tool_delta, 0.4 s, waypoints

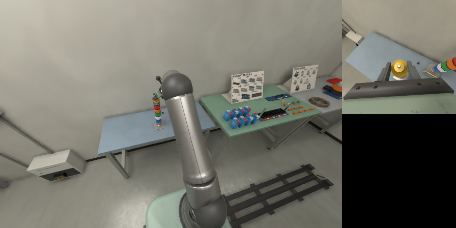R -116 517 729, -52 74 42, 63 0 77, 44. Base. Camera 1590, 0 69 72, 100 0 0

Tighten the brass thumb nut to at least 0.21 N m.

R500500501509473488500 B500500500
